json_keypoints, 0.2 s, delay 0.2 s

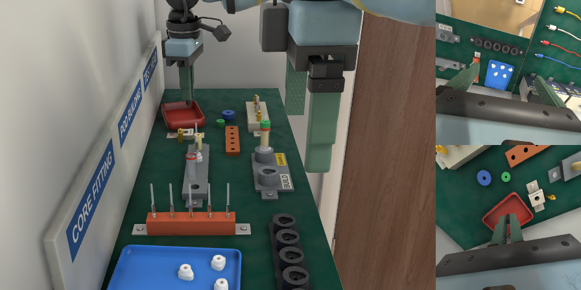R 613 -437 866, -1 1 -100, 23 97 1, 9. L 469 72 1022, 0 0 -100, 0 100 0, 110. Base. Camera 553 461 1206, 0 -89 -46, -100 1 -1
{"right": {"points": [614.2, -438.8, 986.4, 609.6, -451.3, 866.3, 616.1, -423.6, 866.6]}, "left": {"points": [469.1, 71.5, 1142.2, 469.0, 136.5, 1022.2, 469.1, 6.5, 1022.2]}, "base": [0.0, 0.0, 0.000]}

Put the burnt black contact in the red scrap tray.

{"right": {"points": [614.5, -438.4, 979.7, 611.7, -450.7, 859.7, 616.5, -425.4, 859.8]}, "left": {"points": [468.6, 71.2, 1142.4, 468.5, 136.1, 1022.4, 468.6, 6.1, 1022.5]}, "base": [-0.2, -0.1, 0.000]}
